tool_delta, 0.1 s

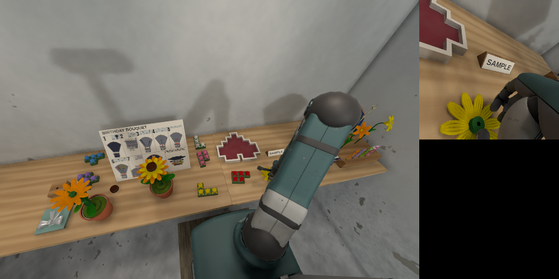R 357 772 419, 0 100 0, 55 0 83, 19, tips 17 23 107, 17 71 107, 6 43 74. Base. Head -12 49. Camera 797, 0 75 66, 100 0 0

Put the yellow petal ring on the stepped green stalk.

R502499519500500500500t500500501i500500500m500500499 B500500500
